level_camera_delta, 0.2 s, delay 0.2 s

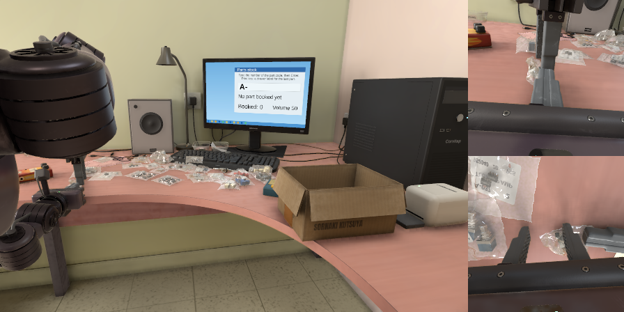R -498 305 807, 0 100 1, 37 1 -93, 44. L -484 309 745, -17 3 99, 99 -1 17, 0. Camera 321, 0 26 96, 100 -1 0

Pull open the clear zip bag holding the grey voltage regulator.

R520501498500500500500 L521502497499500500500
